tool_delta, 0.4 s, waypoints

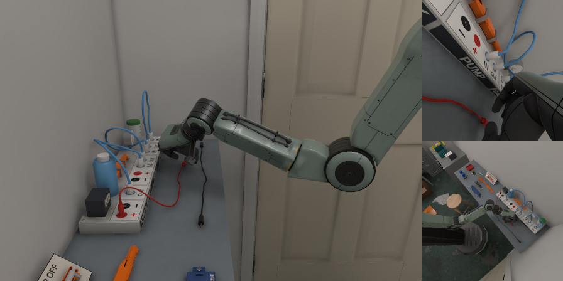R -88 438 945, 20 81 56, -90 -7 43, 9, tips 22 36 129, 23 77 131, 8 52 90, -14 48 80. Base. Camera 467, 0 37 93, 100 0 0

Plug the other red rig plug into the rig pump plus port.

R493508522484502479501t500500500i500500500m500500500r500501500 B500500500
